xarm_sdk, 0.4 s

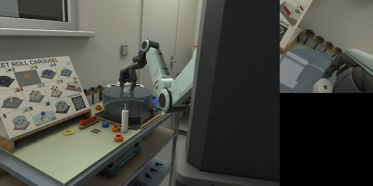R 653 385 1044, 0 0 -100, 53 85 0, 18, tips 17 30 148, 28 84 151, 8 52 85, -13 48 75. Base. Camera -466 151 1342, 95 14 -27, 16 -99 5
arm.set_servo_cartesian([653.1, 385.0, 1044.4, 179.9, -0.4, 148.0])
arm.set_gripper_position(136)
arm.move_thumb(16.9, 30.3, 148.0)
arm.move_index(28.1, 83.9, 150.5)
arm.move_middle(8.1, 51.7, 84.9)
arm.move_ring(-13.5, 48.2, 74.6)
base.move(0.0, 0.0, 0.0)

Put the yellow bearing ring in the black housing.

arm.set_servo_cartesian([607.2, 420.1, 1114.6, 174.6, 1.3, 148.1])
arm.set_gripper_position(0)
arm.move_thumb(26.4, 66.1, 135.7)
arm.move_index(26.6, 45.2, 135.3)
arm.move_middle(8.1, 51.7, 79.0)
arm.move_ring(-13.5, 49.3, 70.2)
